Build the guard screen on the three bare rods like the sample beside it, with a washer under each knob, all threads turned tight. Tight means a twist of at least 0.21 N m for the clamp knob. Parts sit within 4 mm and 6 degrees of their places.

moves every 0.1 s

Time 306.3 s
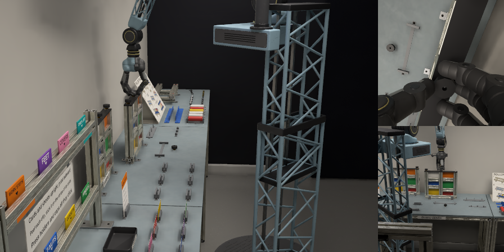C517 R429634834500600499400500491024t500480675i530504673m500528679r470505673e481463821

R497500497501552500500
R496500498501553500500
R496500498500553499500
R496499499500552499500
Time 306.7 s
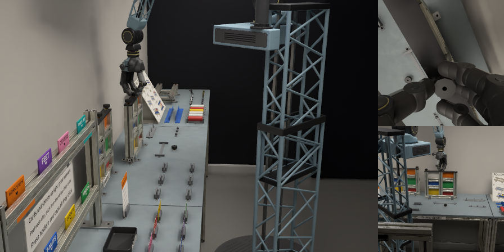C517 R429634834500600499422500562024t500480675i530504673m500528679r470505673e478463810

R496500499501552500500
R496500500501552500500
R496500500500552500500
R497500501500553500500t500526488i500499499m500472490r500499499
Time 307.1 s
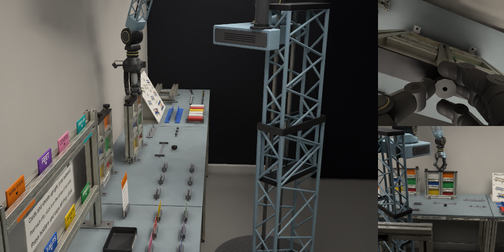C517 R428634833500600500486500599023t500481675i530504673m500528679r470505673e474465800

R497500502500553500500
R498500502500553500500
R499500502500553499500t500524489r500500501
R500500503500552499500e492513471
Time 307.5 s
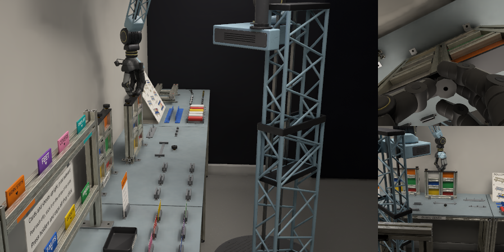C517 R427634833500600500559500581023t500482674i530504672m500529679r470504672e471468788

R500500503500545500500
R501500502500535500500t500522490i500501501
R501500502500521500500t500521491r500501500
R501500502500509500500t500520491
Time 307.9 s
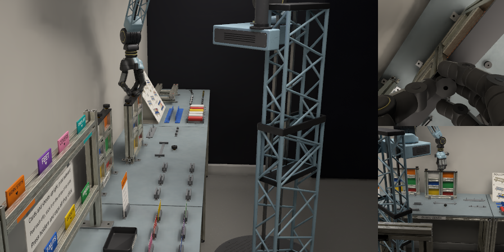C517 R427634834500600500586500550023t500482675i530504673m500529679r470505673e469472781

Rt500519492i500501501m500472491
Rr500501501
Rt500516493m500477493
Rt500507498m500490498r500501500
Rt500500499i500500499m500499500r500499499
Rt500499500m500501500r500500499
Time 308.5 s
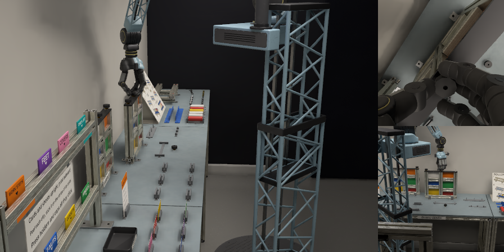C517 R427634834500600500587500550026t500480675i530505673m500530680r470506673e469472780

Ri500501500r500501500
Rt500500499i500502500m500501499r500502500
Rt500499499i500503500m500502499r500503500
Rt500494500i500510502m500505500r500510502
Rt500491501i500516504m500504500r500515504
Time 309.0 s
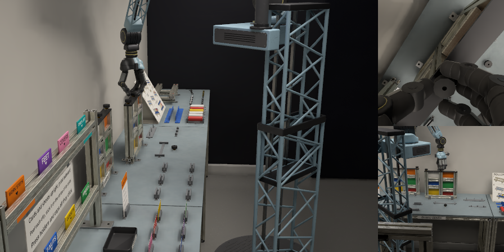C517 R427634834500600500587500549032t500477675i530509673m500532679r470510673e469472781

Rt500491501i500516504m500501499r500515504
Rt500496501i500512503m500498499r500511503
Rm500497499
R501499500t500499500i500505501m500499500r500505501
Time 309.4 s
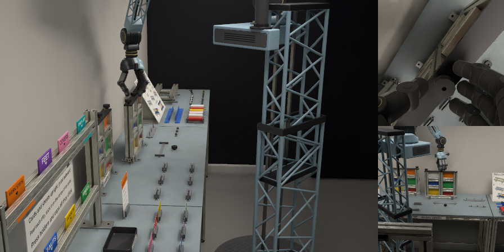C517 R427634834500600500587500549039t500470676i530525677m500533678r470525678e469472781

R501494500500498500500t500496500i500506501m500502500r500507501
R500487500500494500500m500501500r500506500
R500482500500482500500i500504500r500504500
R502483500500469500500m500498500
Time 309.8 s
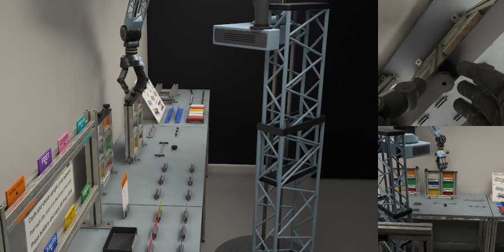C517 R427630834500600500580500560043t500467676i530530678m500533678r470531678e471467781

R510490502500461500500e510482519
R520500505499459500500e510484527
R527508506499460500500
R532513507500461500500
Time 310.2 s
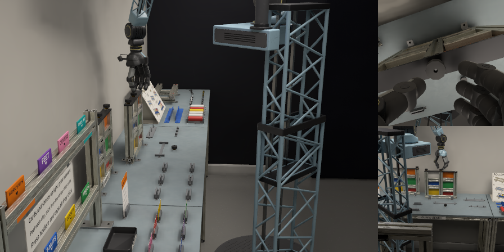C517 R434629835500600500534500594042t500467676i530532678m500531678r470531678e475461792

R534514506500462500500
R534515505499462500500
R533517506499461500500
R531519507499461500500
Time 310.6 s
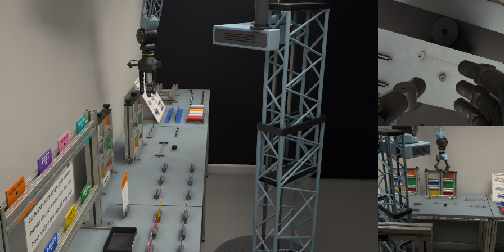C517 R449636838500600500477500597042t500466676i530532678m500531678r470531678e480459810

R529522506500462500500
R527524505500463500500
R525528504499463500500
R523531505499462500500
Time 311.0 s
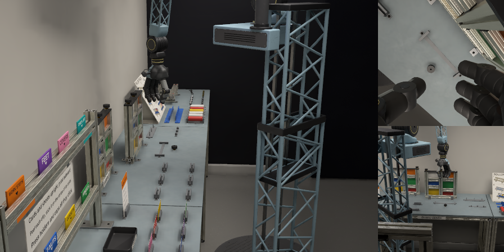C517 R460646840500600500428500569042t500466676i530532678m500531678r470531678e482464825

R524536506500461500500
R523541505500459500500
R521546504500457500500
R518550505500457500500
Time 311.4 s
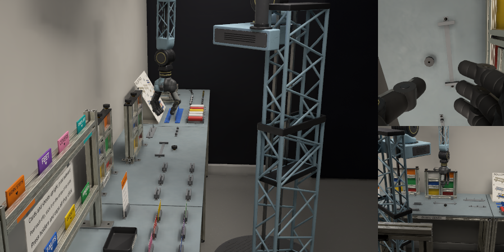C517 R469663842500600500401500515042t500466676i530532678m500531678r470531678e481479836

R516554505500457500500
R516556504500457500500
R515555504500458501500
R513553504500460501500
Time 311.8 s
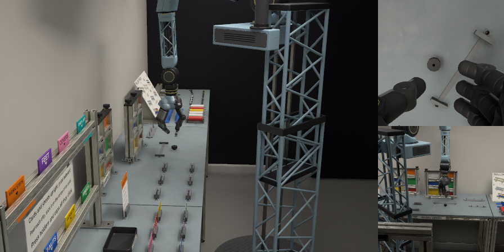C517 R476687844500600500412500453042t500466676i530532678m500531678r470531678e477502841

R510542503500469501500
R507528502501479500500
R503514502501489500500
R502505500501496500500
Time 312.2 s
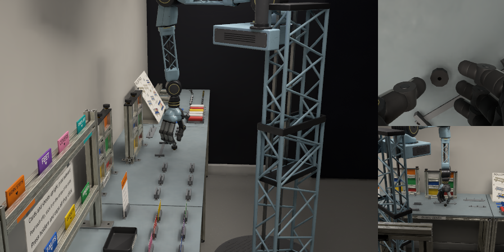C517 R479701845500600500434500425042t500466676i530532678m500531678r470531678e475516840

hold
hold
R500501501500505500500
R500504501500510500500
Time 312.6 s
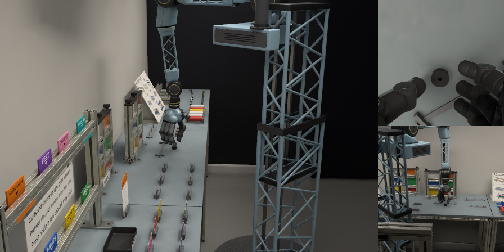C517 R479701845500600500432500426042t500466676i530532678m500531678r470531678e475516839

R501506502500516500500
R501508502500519500500
R500510502500516501500
R500512501500510501500
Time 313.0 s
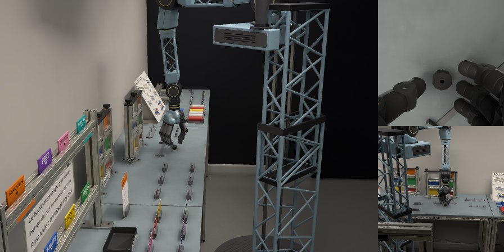C517 R479704846500600500417500445042t500466676i530532678m500531678r470531678e476520841

R500513500500505500500
R500513500t500502500i500499500m500498500r500498500
R500508500t500505500i500495500m500495500r500495500
Rt500509500i500492500m500491500r500492500
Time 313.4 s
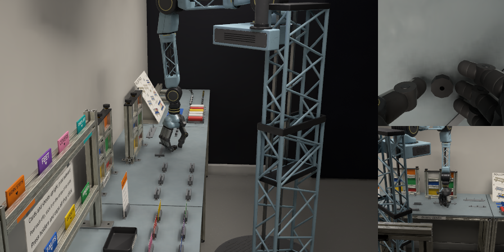C517 R479709846500600500414500449038t500468676i530530678m500530678r470530678e476525842

Rt500511500i500489500m500489500r500490500
Rt500501500i500499500m500499500r500499500
Rt500503499i500500499m500499499r500500499
Rt500506497i500500499m500496498r500499499
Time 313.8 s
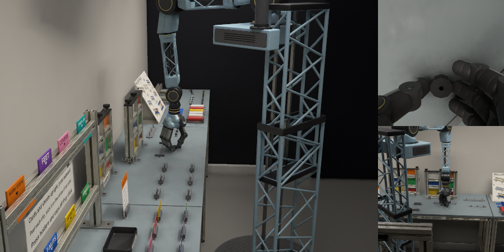C517 R479709846500600500414500448029t500473676i530524678m500525679r470524678e476525842

Rt500509497i500497499m500494498r500497499
R501498500
R500489500t500507498i500497499m500493498r500497499
R499478501500498500500m500491498
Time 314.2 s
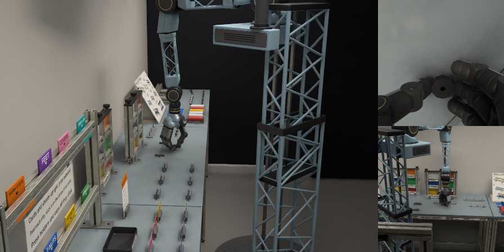C517 R479708846500600500414500448026t500477675i530521677m500526678r470521677e476523842

R496462503500492500500i500498500r500498500
R493449505500486500500
R487441508500479500500r500499500
R485439510499473499500i500499500m500490497r500499500
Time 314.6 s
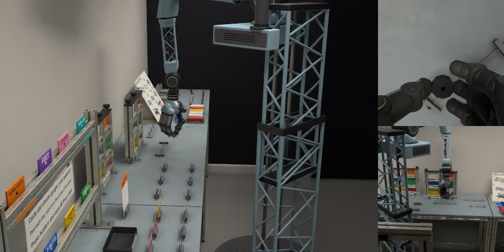C517 R476688848499600501426500433026t500477675i530520677m500526679r470519677e477503842

R483439511499471499500
R483439512500470499500
R483439512500470500500
R481440511500470500500
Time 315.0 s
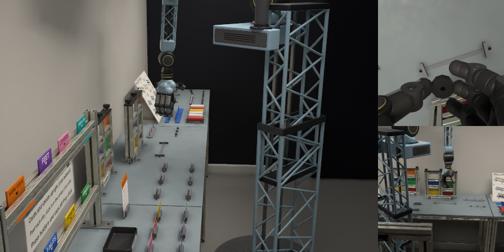C517 R469662852500600501461500408026t500477675i530519677m500526679r470519677e488479847

R479443513499469499500
R476447514499468499500
R473452516499467500500
R469458515499466500500
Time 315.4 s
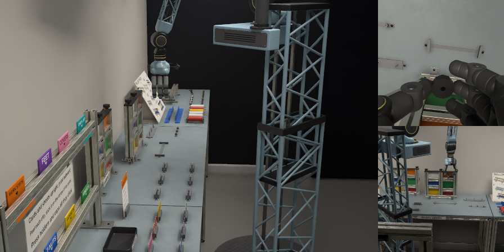C517 R459639857500600500508500400026t500477675i530519677m500526679r470519677e507465860

R462468516500465500500
R457477517500464500500
R453486518499464500500
R451493518499464500500
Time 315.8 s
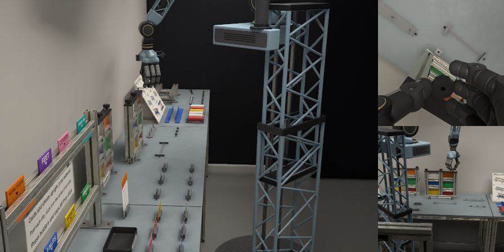C517 R442628864500600500557500418026t500477675i530519677m500526679r470519677e515470870

R458498516500470500500
R469499511500478500500
R482499505500488501500
hold
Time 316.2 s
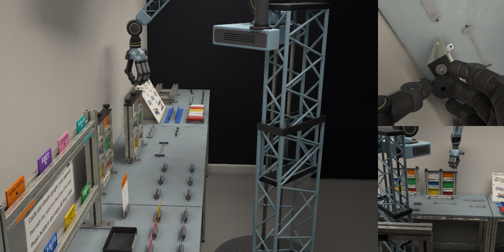C517 R428627869501600499581499442026t500477675i530519677m500526679r470519677e513480874

R500500500501499501500
hold
R500501500
R502503503499501499500
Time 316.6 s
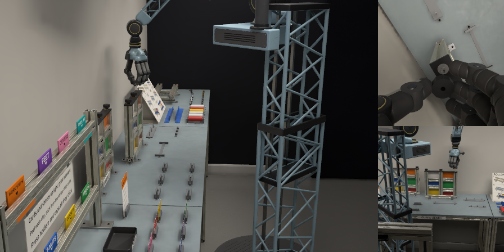C517 R428628869500600500582500443026t500477675i530519677m500526679r470519677e513480873

R504506506497501497500
R504507506497500497500
R502508504498500498500
R501508501499500499500
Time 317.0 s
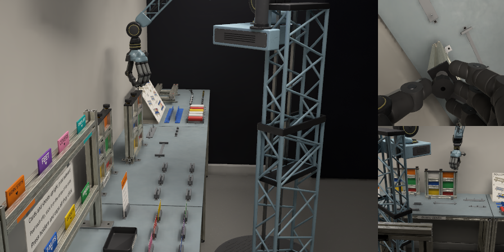C517 R429631871504600497582495442026t500477675i530519677m500526679r470519677e513485876

R501507500
R500507500
R500507500
R500505500t500506499m500489497
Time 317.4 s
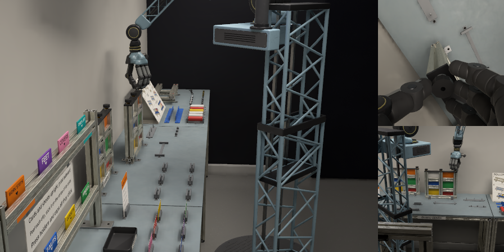C517 R429634871504600496581495442026t500477675i530519677m500526678r470519677e512487876

hold
hold
hold
R500502499501519500500e488487486
R501502500503537500500
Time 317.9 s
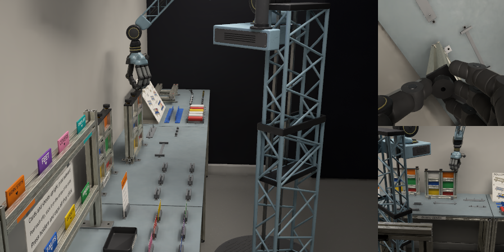C517 R429634871504600496575495434025t500477675i530519677m500525678r470519677e510485874

R500501499503545500500
R500501499503546501500
R501501500503546501500
R501501499502547501500
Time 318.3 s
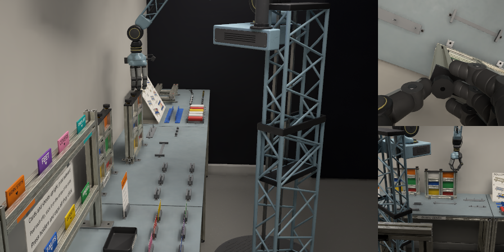C517 R429634872501600499519499402025t500477675i530519677m500525678r470519677e504478865

R501501499502548501500
R501501499501550501500
R501501498501551501500
R501501498500552500500
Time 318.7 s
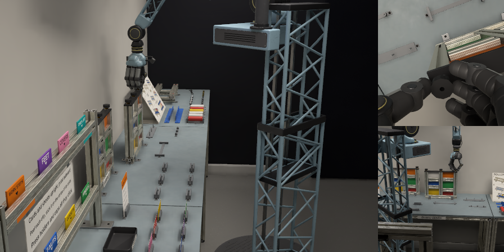C517 R430634872499600500448500414025t500476676i530519677m500524678r470519677e499473857

R501501498500553500500t500508498i500499500m500490497r500499500
R500501497500553500500
R500501497500552500500
R500501496500552500500
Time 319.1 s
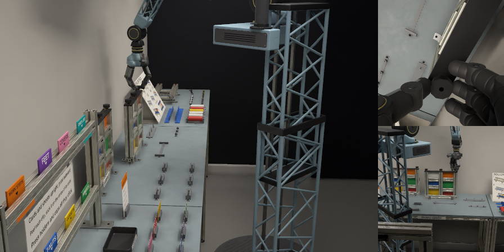C517 R430634872499600500403499475025t500476676i530518677m500524678r470518677e493470848

R499501496500553500500
R499501496500553500500
R499501496500552500500
R498501496500552500500
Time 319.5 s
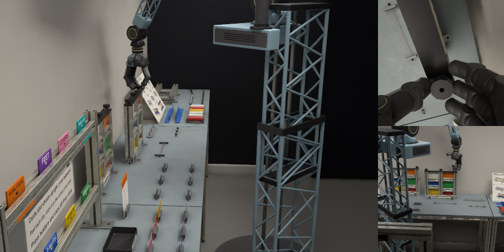C517 R430634871499600500413499550025t500476676i530518677m500524678r470518677e487469839

R498501496500552500500
R497501496500552500500
R497501496500552500500
R497501497500553500500
